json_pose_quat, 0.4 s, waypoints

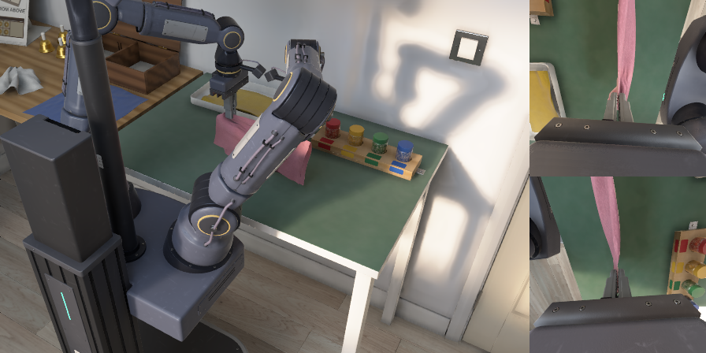R 377 -238 166, 3 0 -100, 100 -3 3, 2. L 382 -32 166, 2 -1 -100, -100 3 -2, 3. Base. Camera -648 -713 912, 69 38 -61, 50 -87 2
{"right": {"position": [0.377, -0.238, 0.166], "rotation": [0.010, 0.717, 0.697, 0.008], "gripper": 0.002}, "left": {"position": [0.382, -0.032, 0.166], "rotation": [0.004, -0.696, 0.718, -0.007], "gripper": 0.003}, "base": [0.000, 0.000, 0.000]}

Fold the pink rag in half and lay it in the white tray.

{"right": {"position": [0.445, -0.176, 0.186], "rotation": [0.069, 0.709, 0.699, 0.066], "gripper": 0.000}, "left": {"position": [0.445, 0.039, 0.186], "rotation": [0.062, -0.699, 0.710, -0.062]}}
